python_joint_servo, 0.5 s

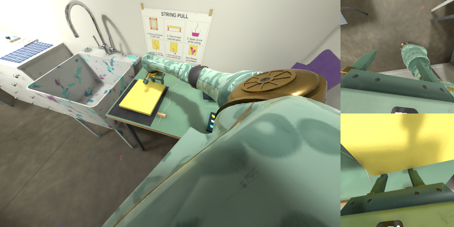R joints 57 39 -47 56 66 -97 -73, 585 -474 38, 14 -32 -94, 93 38 0, 56. L joints -2 124 -7 132 126 -67 55, 326 378 226, 0 0 -100, 0 -100 0, 110. Torso joints 357. Base. Head -49 55. Camera 107 -54 563, 38 -43 -82, -75 -66 0
right.servo_j([0.991, 0.675, -0.818, 0.985, 1.159, -1.691, -1.271])
right.gripper.move(0.056)
left.servo_j([-0.035, 2.167, -0.120, 2.296, 2.199, -1.164, 0.958])
left.gripper.move(0.110)
torso.move(0.357)
base.move(0.000, 0.000, 0.000)
head.move(-0.852, 0.961)

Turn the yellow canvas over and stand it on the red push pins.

right.servo_j([0.977, 0.648, -0.826, 1.056, 1.169, -1.761, -1.169])
head.move(-0.850, 0.961)
